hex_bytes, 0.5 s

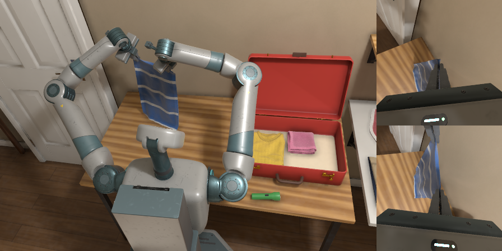R -197 884 1235, -11 79 61, 68 -38 62, 3. L -361 884 1349, 6 80 60, 53 -53 66, 5. Base. Camera 2050, -8 72 69, 99 11 0

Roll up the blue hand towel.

7E499271C6B67374D5F617768416647087DE5E7F46800800800
